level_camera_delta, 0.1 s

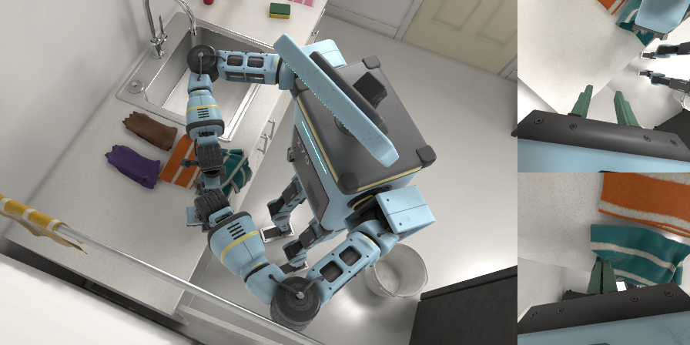R -68 1202 516, 2 100 -2, -7 2 100, 2. L -87 1092 348, -17 98 10, 98 16 16, 39. Base. Camera 2173, 7 90 43, 100 -7 0

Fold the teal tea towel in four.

R495495502501483501499 L500500499500500500497 B500500500
